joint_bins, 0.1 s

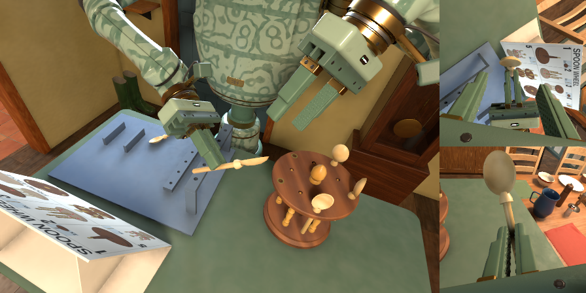R joints 85 16 -101 86 -151 18 19, 559 117 264, 49 78 -39, 84 -29 46, 7. L joints 76 47 -49 100 117 -106 -49, 531 213 378, 37 -39 -85, 67 -52 53, 58. Torso joints 468. Camera 833 224 581, -68 -25 -69, -41 91 6

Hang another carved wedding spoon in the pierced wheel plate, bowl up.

124 131 134 128 132 118 122 0 126 126 129 122 130 133 131 135 128
